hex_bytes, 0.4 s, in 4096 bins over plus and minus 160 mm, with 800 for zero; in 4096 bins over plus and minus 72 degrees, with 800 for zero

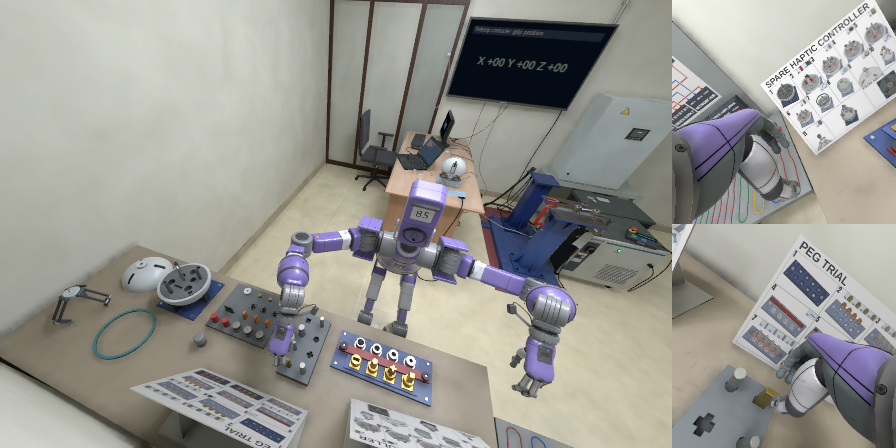R -125 885 362, 0 100 0, -33 0 -94, 26, tips 15 26 124, 24 67 125, 6 67 125, -10 40 66. L 569 757 266, 0 100 0, 31 0 95, 50, tips 15 -14 124, 24 -80 125, 6 -79 125, -10 -40 66. Base. Camera 1000, 3 63 78, 100 -6 0

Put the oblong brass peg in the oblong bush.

8007E393C800800800C9780382E7F78007E78008007E780080080080080080080080080080079B800800800800800800800800800800800800800800800
